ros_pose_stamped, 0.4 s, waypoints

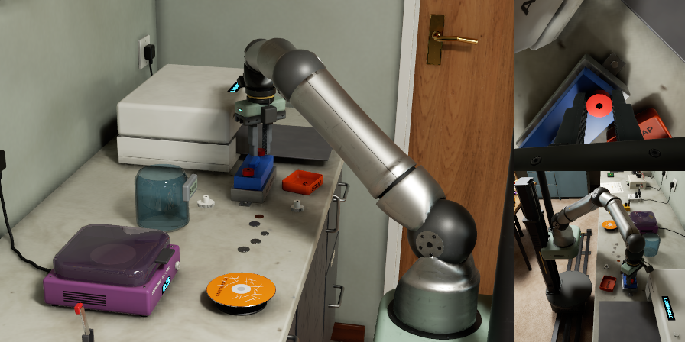R 458 -470 73, 0 0 -100, -70 -71 0, 24. Camera 77 1369 752, 19 -91 -36, -98 -21 1
pose: {position: {x: 0.4582, y: -0.4701, z: 0.0725}, orientation: {x: -0.925, y: 0.381, z: -0.001, w: 0.001}}
gripper: {position: 0.0245}

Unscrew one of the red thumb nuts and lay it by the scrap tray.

pose: {position: {x: 0.4583, y: -0.4703, z: 0.0728}, orientation: {x: -0.999, y: -0.043, z: 0.000, w: 0.001}}
gripper: {position: 0.0000}
